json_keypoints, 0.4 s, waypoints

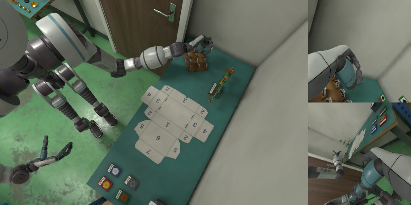R 236 -210 85, -56 83 -3, 81 53 -26, 119, tips 21 -14 152, 30 130 154, 6 130 155. L 428 934 167, 78 49 -40, 46 -87 -17, 0, tips 24 -43 133, 27 -72 136, 9 -56 78. Base. Camera 739 139 1183, -26 22 -94, 67 75 0
{"right": {"points": [302.7, -309.5, 87.9, 180.0, -246.6, 102.7, 292.2, -172.9, 66.5], "thumb": [21.4, -13.6, 151.9], "index": [29.9, 129.6, 153.6], "middle": [5.8, 130.3, 154.5]}, "left": {"points": [334.8, 875.7, 214.6, 432.7, 925.6, 165.2, 423.3, 943.2, 168.6], "thumb": [24.5, -43.4, 133.2], "index": [27.0, -72.4, 135.8], "middle": [8.8, -55.7, 78.5]}, "base": [0.0, 0.0, 0.000]}

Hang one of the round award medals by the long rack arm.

{"right": {"points": [302.6, -309.7, 87.8, 179.9, -246.8, 102.6, 292.1, -173.0, 66.4], "thumb": [21.2, -13.5, 151.9], "index": [30.0, 129.5, 153.6], "middle": [5.7, 130.2, 154.5]}, "left": {"points": [430.9, 887.9, 179.3, 524.8, 923.6, 112.9, 516.6, 941.8, 114.1], "thumb": [25.2, -48.7, 131.0], "index": [28.0, -67.8, 133.0], "middle": [8.8, -55.7, 78.4]}}
